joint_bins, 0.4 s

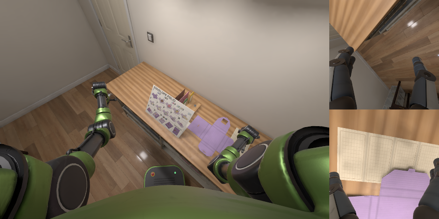R joints 55 7 79 1 -48 149, 327 -648 877, -25 -20 -95, -84 53 11, 126, tips 0 -103 127, 12 101 129, -12 101 129. L joints 18 36 57 -13 -103 -16, 688 441 999, 45 16 -88, -89 4 -45, 126, tips 0 75 145, 12 -74 147, -12 -74 147. Torso joints 785. Base. Camera 104 -5 1776, 53 -3 -85, -6 -100 0

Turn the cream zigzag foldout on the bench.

143 120 132 122 140 150 255 128 128 128 128 128 128 128 128 128 128 128 127 128 128 128 255 128 128 128 128 128 128 128 128 128 128 128 128 128
